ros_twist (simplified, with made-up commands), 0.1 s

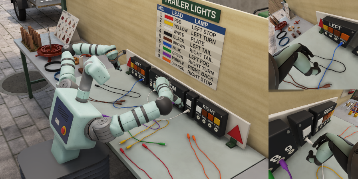R 687 -125 904, 43 35 -83, 28 -93 -25, 7, tips 15 26 90, 15 53 91, 6 37 61. L 540 313 992, 33 -30 -90, -16 -95 26, 12, tips 15 -22 90, 14 -57 91, 5 -37 62. Base. Camera -393 -1303 1918, 47 73 -50, 84 -54 0

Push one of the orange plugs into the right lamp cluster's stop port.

right_twist: {linear: {x: -0.062, y: -0.231, z: 0.006}, angular: {x: -0.21, y: -0.07, z: 0.66}}
right_gripper: {position: 0.007}
right_thumb: {thumb_x: 0.000, thumb_y: 0.000, thumb_z: 0.000}
right_index: {index_x: 0.000, index_y: 0.000, index_z: 0.000}
right_middle: {middle_x: 0.000, middle_y: 0.000, middle_z: 0.000}
left_twist: {linear: {x: 0.004, y: -0.001, z: -0.002}, angular: {x: 0.00, y: 0.00, z: 0.00}}
left_gripper: {position: 0.012}
left_thumb: {thumb_x: 0.000, thumb_y: 0.000, thumb_z: 0.000}
left_index: {index_x: 0.000, index_y: 0.000, index_z: 0.000}
left_middle: {middle_x: 0.000, middle_y: 0.000, middle_z: 0.000}
cmd_vel: {linear: {x: 0.000, y: 0.000}, angular: {z: 0.00}}
